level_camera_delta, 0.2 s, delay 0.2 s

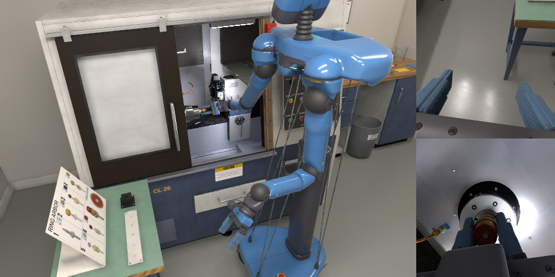R -86 928 1939, -98 18 2, 15 87 -46, 34. L 32 942 796, -60 72 -35, -29 21 94, 94. Base. Camera 1068, -2 52 86, 100 5 0

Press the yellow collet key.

R499499499500500500523 L499500500 B500500500
